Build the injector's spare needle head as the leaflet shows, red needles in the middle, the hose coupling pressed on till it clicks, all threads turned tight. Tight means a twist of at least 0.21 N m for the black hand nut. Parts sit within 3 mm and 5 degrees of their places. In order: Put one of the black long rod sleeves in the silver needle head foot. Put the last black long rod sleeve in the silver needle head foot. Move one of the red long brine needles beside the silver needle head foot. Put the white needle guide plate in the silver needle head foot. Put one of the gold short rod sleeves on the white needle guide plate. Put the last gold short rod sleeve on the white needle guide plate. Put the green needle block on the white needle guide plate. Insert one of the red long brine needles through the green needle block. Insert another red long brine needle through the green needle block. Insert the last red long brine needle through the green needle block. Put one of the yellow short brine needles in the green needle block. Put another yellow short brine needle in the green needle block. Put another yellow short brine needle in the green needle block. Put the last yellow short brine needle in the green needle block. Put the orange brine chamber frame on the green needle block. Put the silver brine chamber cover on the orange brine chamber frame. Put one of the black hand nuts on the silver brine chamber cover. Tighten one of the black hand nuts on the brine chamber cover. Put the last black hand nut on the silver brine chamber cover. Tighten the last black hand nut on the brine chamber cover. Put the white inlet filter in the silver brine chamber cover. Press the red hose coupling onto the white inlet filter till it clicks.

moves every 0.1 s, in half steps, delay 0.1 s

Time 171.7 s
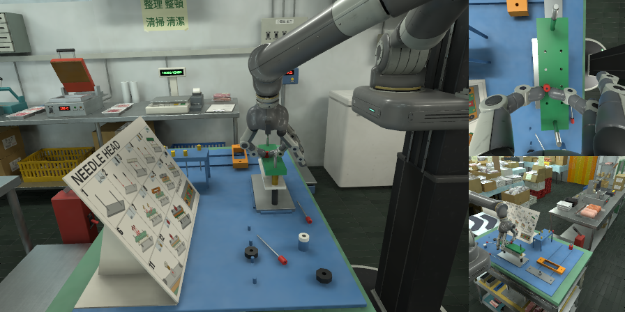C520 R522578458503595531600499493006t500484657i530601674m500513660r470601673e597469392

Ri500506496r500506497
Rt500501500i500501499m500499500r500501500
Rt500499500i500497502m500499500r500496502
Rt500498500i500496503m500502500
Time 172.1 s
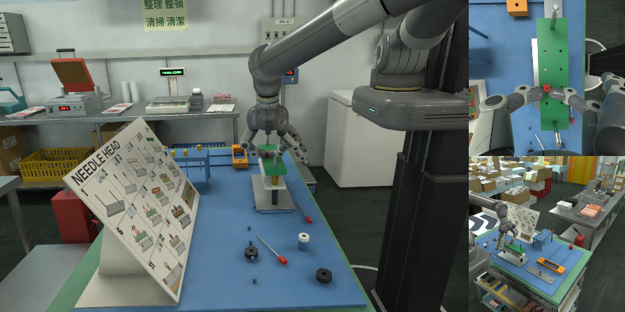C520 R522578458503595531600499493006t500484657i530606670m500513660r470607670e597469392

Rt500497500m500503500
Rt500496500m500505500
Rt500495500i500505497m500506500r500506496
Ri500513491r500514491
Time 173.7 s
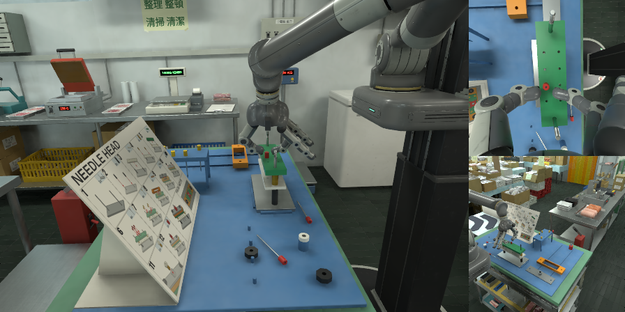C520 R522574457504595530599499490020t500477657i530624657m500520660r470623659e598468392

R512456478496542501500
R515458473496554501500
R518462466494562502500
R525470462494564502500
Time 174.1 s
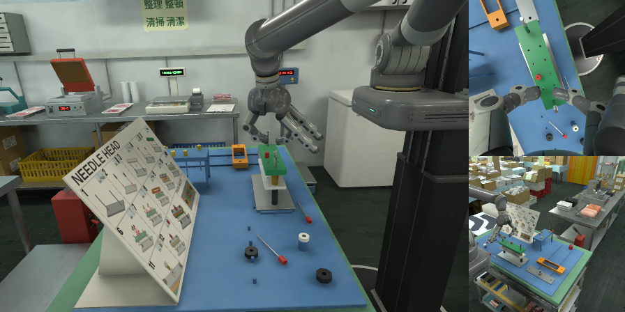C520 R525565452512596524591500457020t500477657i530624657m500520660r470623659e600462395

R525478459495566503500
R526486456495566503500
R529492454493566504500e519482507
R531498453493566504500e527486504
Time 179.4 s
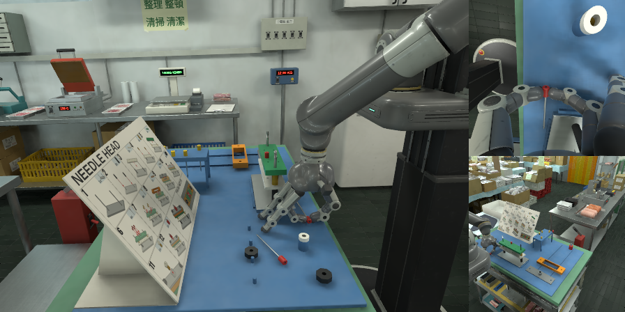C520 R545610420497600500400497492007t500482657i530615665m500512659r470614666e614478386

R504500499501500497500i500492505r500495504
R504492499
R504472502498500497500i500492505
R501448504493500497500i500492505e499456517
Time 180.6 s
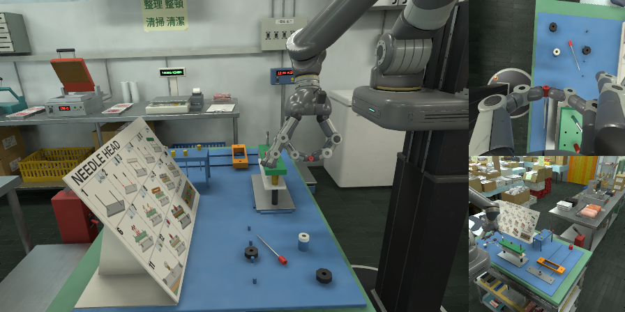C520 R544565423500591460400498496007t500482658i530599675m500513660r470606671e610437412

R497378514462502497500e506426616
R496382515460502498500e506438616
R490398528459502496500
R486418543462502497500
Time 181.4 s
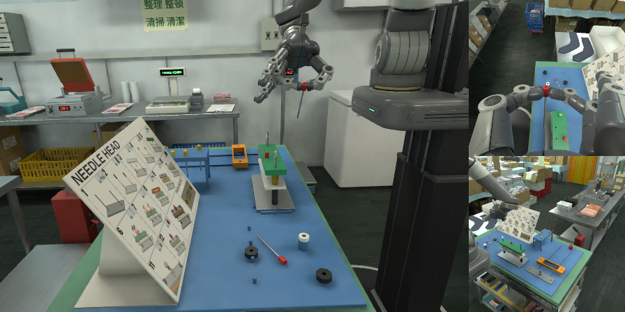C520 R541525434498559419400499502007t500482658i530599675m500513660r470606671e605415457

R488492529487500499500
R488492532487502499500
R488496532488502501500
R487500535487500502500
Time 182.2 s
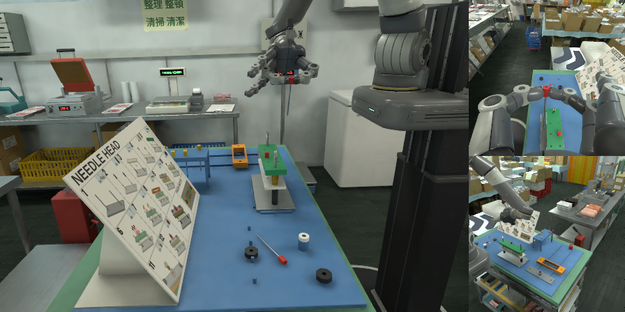C520 R535523448497543410400500503007t500482658i530599675m500513660r470606671e581421460

R485516539481502501500
R486528543478502500500
R484534544478502500500
R486540541478502500500e417562560
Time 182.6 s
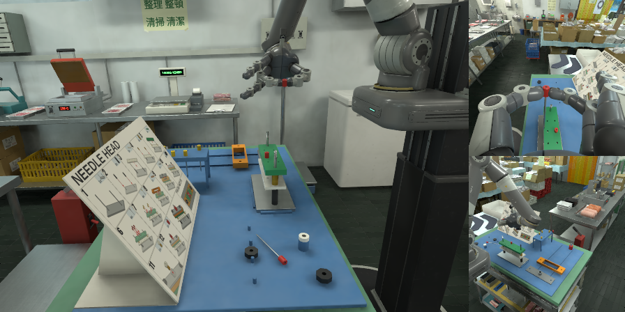C520 R532526457496530405400500504007t500482658i530599675m500513660r470606671e565429468

R488558537474504501500e409582573
R490574531472504502500e415592588
R492574524474502501500e437586593
R496560515481502501500e462568581
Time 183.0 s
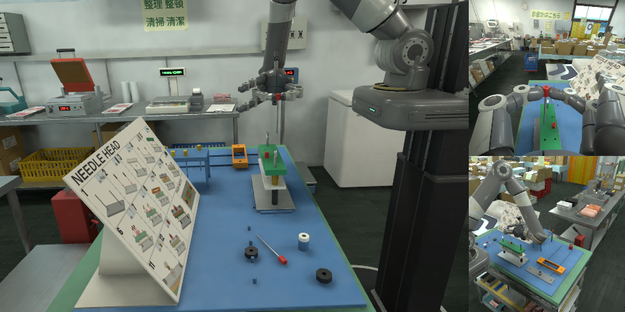C520 R529538465494511401400500506007t500482658i530599675m500513660r470606671e546446485

R499540506488502501500e481542554
R499524503496502501500e491524530
hold
hold
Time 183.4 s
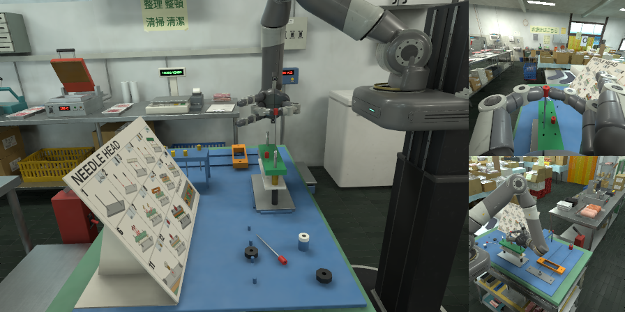C520 R528548467493500400400500507007t500482658i530599675m500513660r470606671e540457498

hold
hold
hold
hold
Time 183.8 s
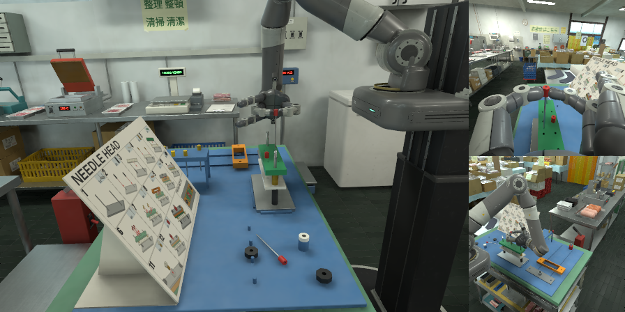C520 R528548467493500400400500507007t500482658i530599675m500513660r470606671e540457498

R500500500
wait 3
R500502500
R500504500502500499500e502496506
R499506498504500499500e505492504
R500506500507500500500e505492497
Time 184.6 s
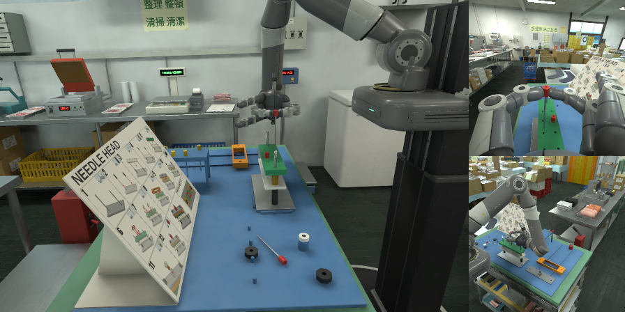C520 R528549467493501400400501507007t500482658i530599675m500513660r470606671e540457499

R502508499507500500500
R502508499
R500510500502500499500
R500510500
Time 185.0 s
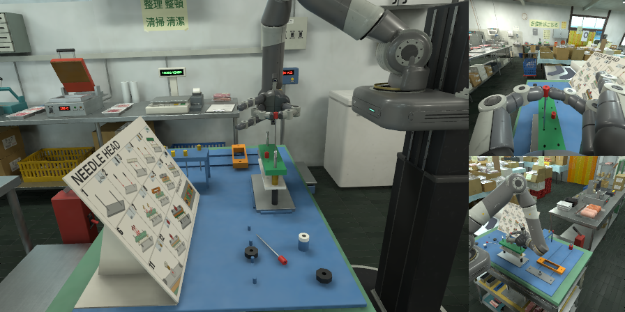C520 R529550467493505400400500507007t500482658i530599675m500513660r470606671e541456498

R500508500
R499508498
R500510500
R500510500t500504497i500500499m500494498
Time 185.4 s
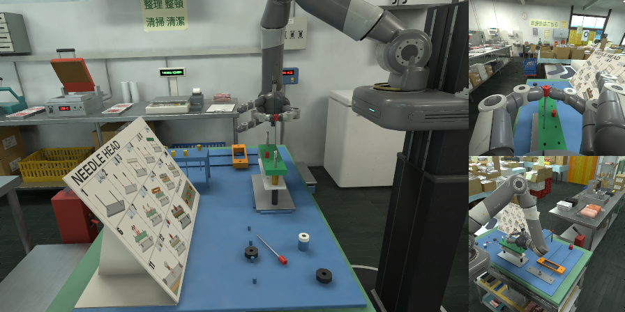C520 R528552467493505400400501507007t500482658i530599675m500512659r470606671e540458498

R500508500t500504497
R500508500t500505497i500499500
Ri500496502
hold
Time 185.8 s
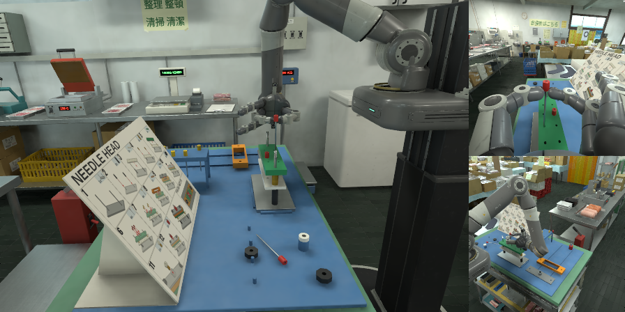C520 R529554467493505400400501507006t500483657i530599675m500512660r470606671e539459498

hold
R500496500
R500492500
R500486500
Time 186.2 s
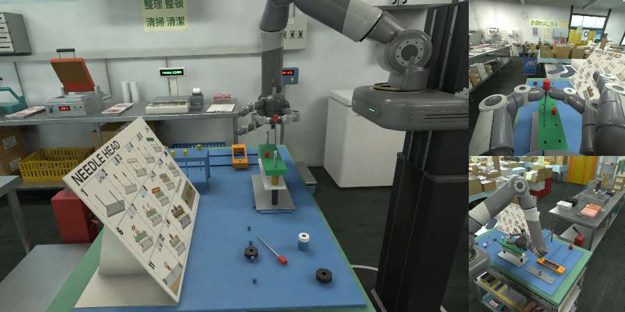C520 R528554467493506400400501507006t500484657i530595676m500512660r470606671e539459498

R500480500503500501500
R500480500
R500480500
R500484500
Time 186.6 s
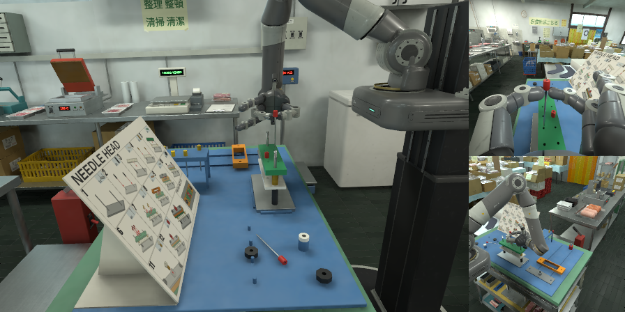C520 R528550467492507401400500508006t500484657i530595677m500512661r470606671e541455497

R500490500t500504498m500493496
hold
hold
hold
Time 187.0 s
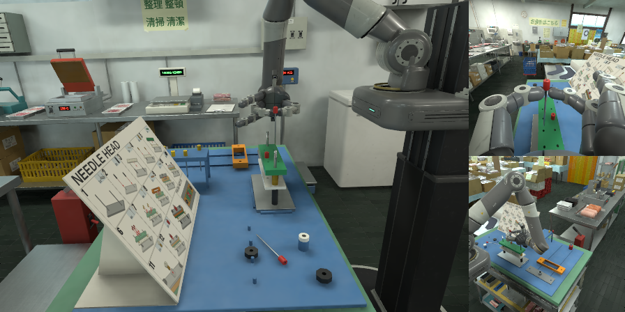C520 R528548467493507401400500507006t500484657i530595677m500512660r470606671e543453497

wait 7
R501502502
R501504502498500501500
R501508502496500501500
R501510504496500501500
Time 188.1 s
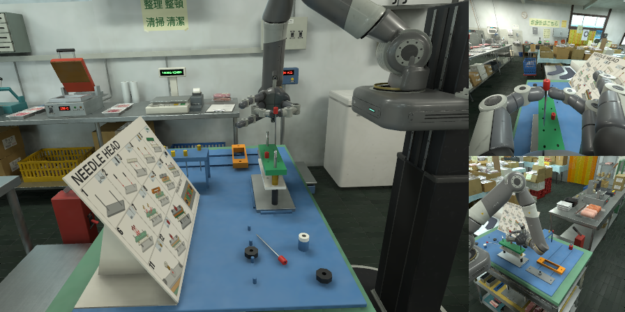C520 R529549467493506400400500507006t500484657i530595677m500512660r470606671e542454497

R501510504496500501500
R502510503
R499512503497500499500
R499512503496500501500e489520505
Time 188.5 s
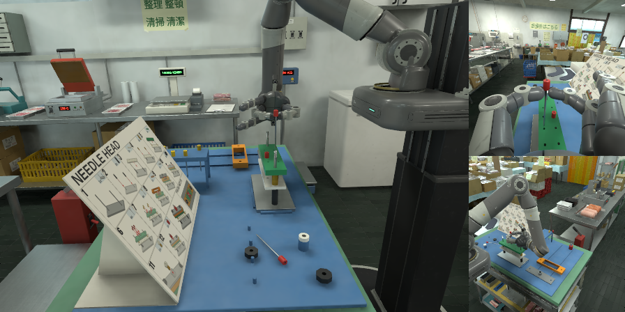C520 R529551468493503400400500507006t500484657i530595677m500512660r470606671e541457500

R501512504496500501500
R501510502
R501510502
R500510500
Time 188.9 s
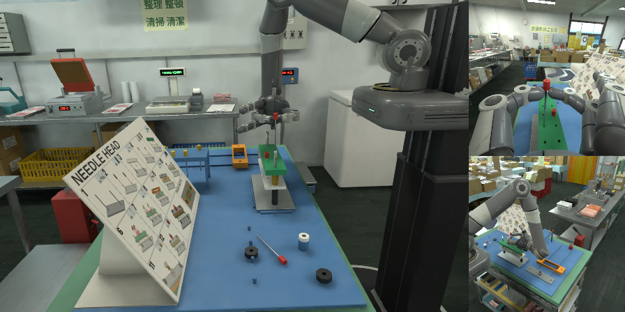C520 R529553469493500400400500507006t500484657i530595677m500512660r470606671e539461502

R500510500
R500510500
R500512500
R500510500
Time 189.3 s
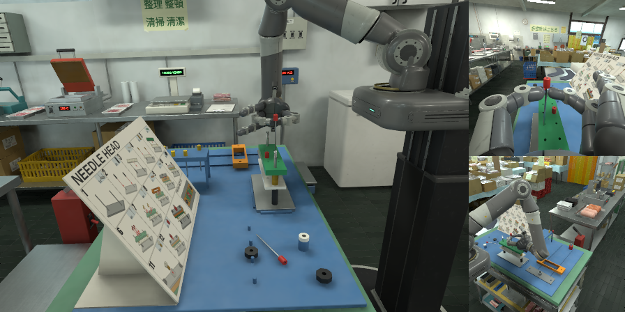C520 R529556469493500400400500507001t500485656i530595677m500509658r470606671e538463502

R500508500t500502500m500496499
R500506500t500501502i500530480m500500502r500518486
Rt500503502
Rm500500502r500515488
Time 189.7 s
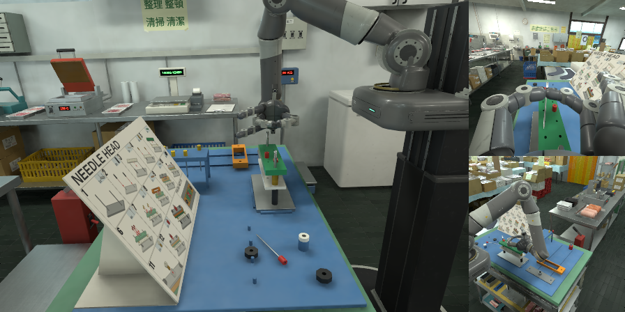C520 R529557469493500400400500507000t500486657i530611668m500507659r470615665e537465502

Rt500502500m500500501
Rt500501499i500500501m500496498r500501499
Rt500502499i500494505r500497503
Ri500493506m500496498r500495504
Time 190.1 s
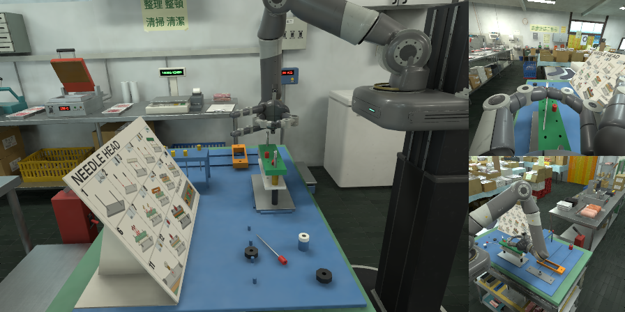C520 R529557469493501400400500507000t500488658i530624657m500508660r470624658e537465502

Ri500496503r500495504
R500496500500496500500t500499499i500503498m500500499r500499500
R499492498503490501500t500494500i500503497m500506500r500505496
R496482498506478501500t500490501i500505496m500512500r500504496
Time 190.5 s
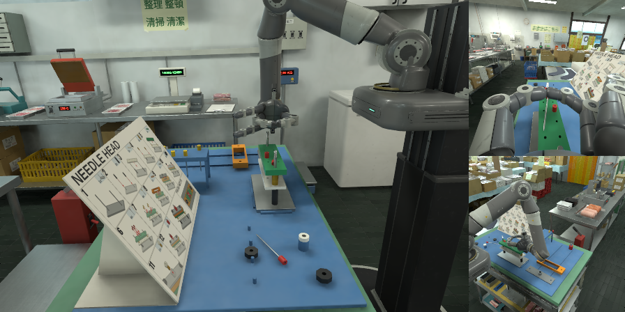C520 R529557469495501400400500505000t500487658i530615665m500508660r470615665e537465502

R494474494508466502500t500491500i500505496m500512500r500505496
R493478493511454502500i500506495r500506494e507476474
R492486491515442504500i500505496e499488467
R491494489514436507500i500505496e489502452
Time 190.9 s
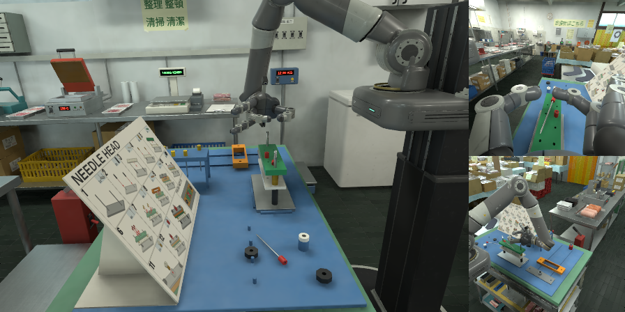C520 R528552468524508403403499476019t500478658i530619662m500520660r470622660e538460497

R490498485514434507500r500503497
R492498484514434510500i500504496r500503497
R493498486512434511500i500504496r500503497
R494498484511436512500i500504496r500503497
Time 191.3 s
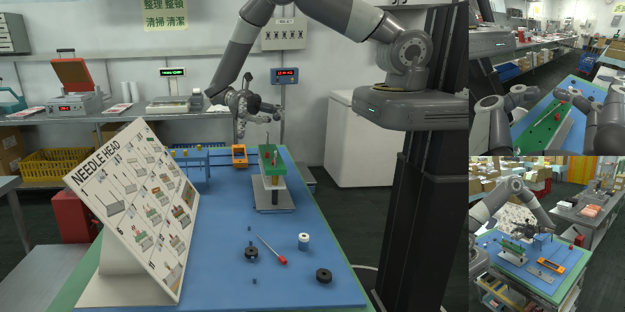C520 R527552466566521428427498432020t500477658i530621660m500521660r470619662e536461485

R496498483510434515500r500506494
R496498483508434516500e504504406
R498498482506434516500
R499498481503434515500
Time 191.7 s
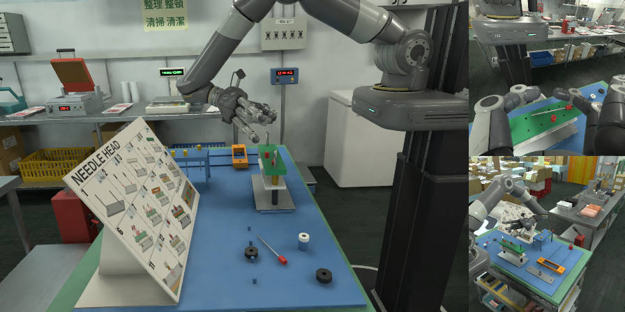C520 R527552463589534469468498405021t500477658i530621660m500521660r470618662e535462468

R501496483501434516500
R502496484499432517500
R502498484498432518500
R502498484494432516500
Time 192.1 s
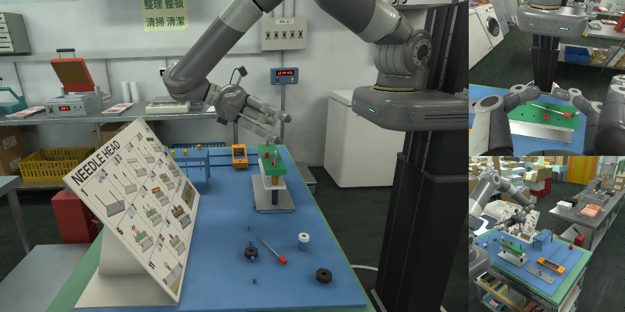C520 R526552461588545515518498402021t500477658i530621660m500521660r470619662e541460448

R504498485491432516500
R506498487491434516500
R507498488488434515500
R507498488486432512500
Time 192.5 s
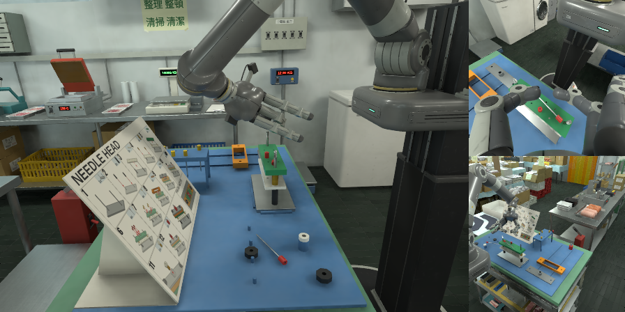C520 R526552458565556551563497422021t500477658i530621660m500521660r470619662e554451435

R507498488485434510500e580442480
R506498491488446508500e582458464
R507500496492462506500e579480449
R505502497492470503500e575494443
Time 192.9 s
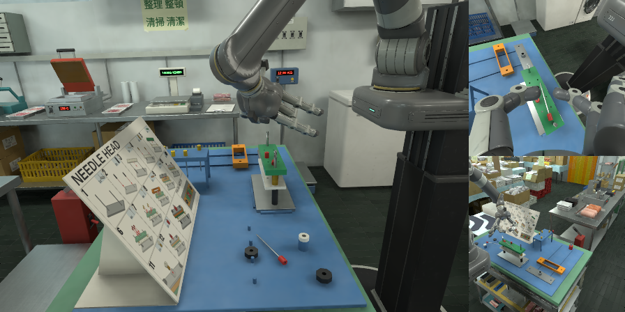C520 R526551456535565568590497457021t500477658i530621660m500521660r470619662e571440429

R503500498492472503500e573498447
R503498498492472503500e574500453
R505498497491466501500e581502455
R504498495491462501500e589502457
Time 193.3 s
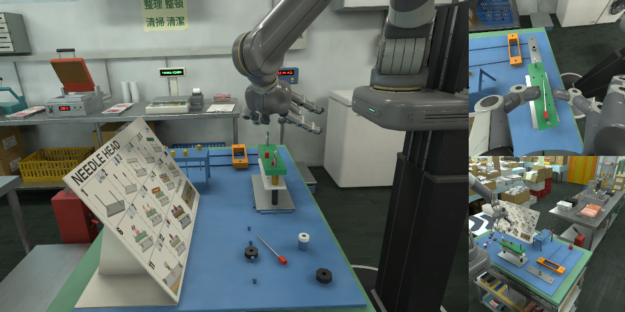C520 R527552456519569570597496478021t500477658i530621660m500521660r470619662e586440418

R504498495489458502500e592502465
R504498495488452501500e596500474
R504498495487446499500e598498485
R504498495486442497500e594490500
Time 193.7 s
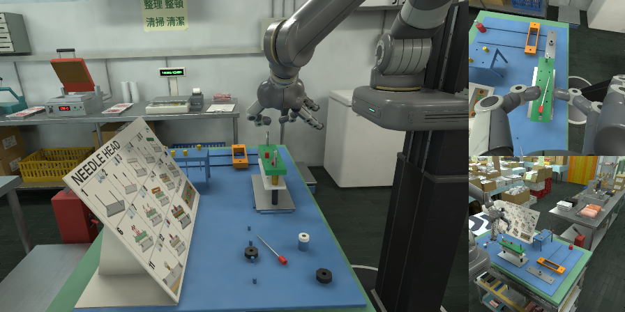C520 R527551455495575566599495513021t500477658i530621660m500521660r470619662e606440410

R504498495485438496500e583482516
R503500498486434493500e569472531
R503500498486434490500
R502498496488434489500
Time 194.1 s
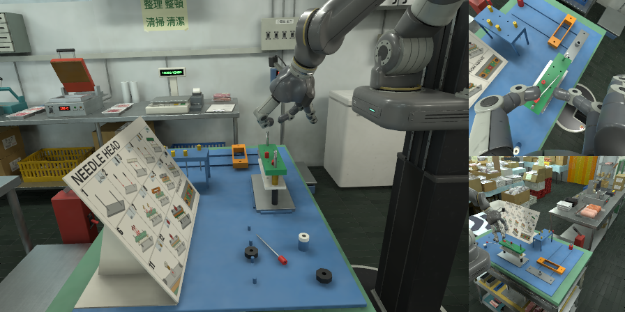C520 R527551453471583548582495557021t500477658i530621660m500521660r470619662e624436413

R501500497489434488500
R501500497491434487500
R499500496493436486500
R498500497496436483500
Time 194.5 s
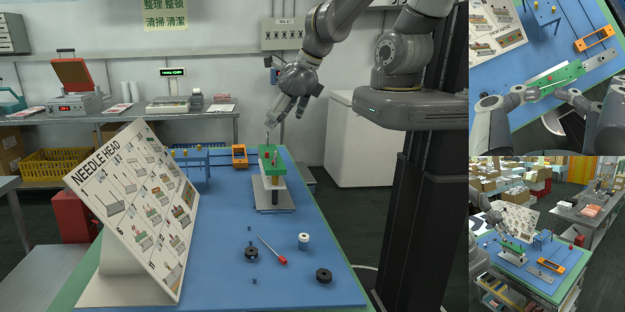C520 R527551451461589524543494590021t500477658i530621660m500521660r470619662e626424430

R498498497498434482500
R497498495499434484500
R497500495501434483500
R497500495503436483500e461488567
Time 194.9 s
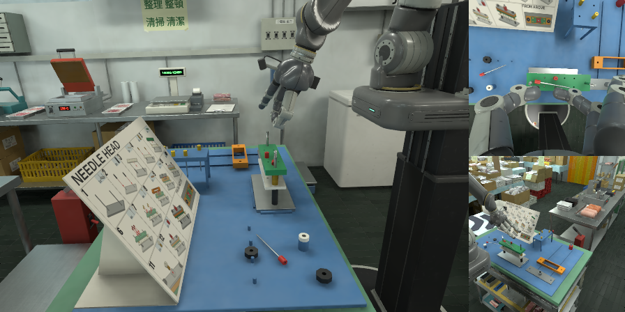C520 R526551450466594504494493600021t500477658i530621660m500521660r470619662e618415452

R496498493504440485500e471496539
R498498494506442487500e475500509
R497498492507440486500e478504481
R497500492510436486500e477508470
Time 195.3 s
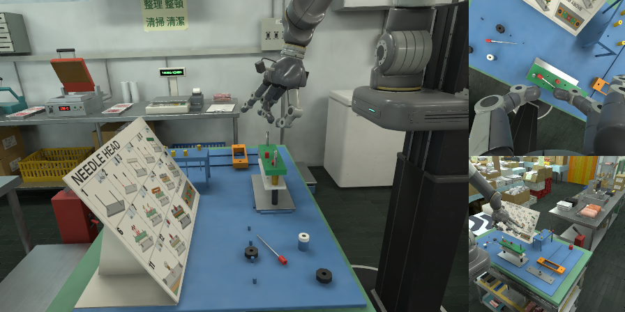C520 R526551449477597495449492586021t500477658i530621660m500521660r470619662e611413461

R496500491511434488500e476508475
R497500492512434489500e477508477
R497504492513438491500
R497514492513442494500
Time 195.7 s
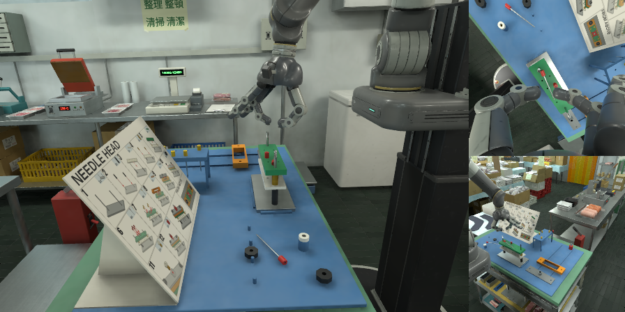C520 R525551447489599496413492550021t500477658i530621660m500521660r470619662e606415455

R498532494511452495500
R499546496509464496500
R501554497506478498500
R499552498502490499500
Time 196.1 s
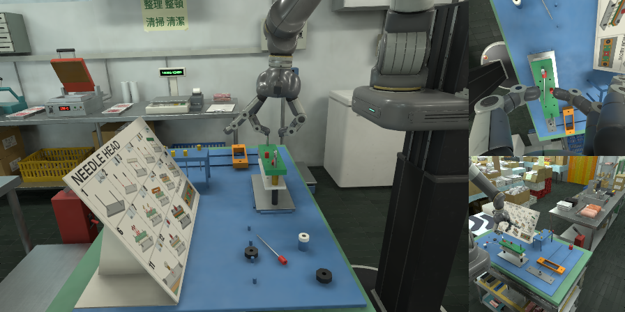C520 R525559445493600501402493518021t500477658i530621660m500521660r470619662e600419447

R500540500
R501526502
hold
hold
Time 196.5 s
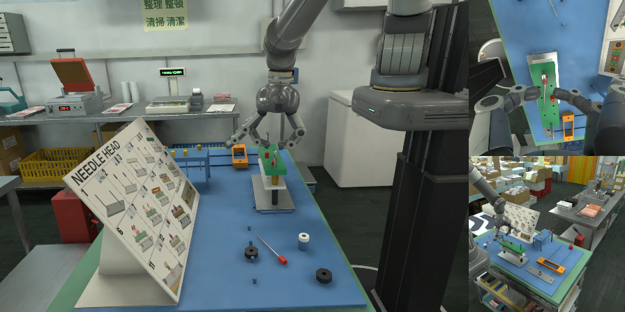C520 R525567445494600501401494515021t500477658i530621660m500521660r470619662e593422442

hold
R498500501
hold
R500500500
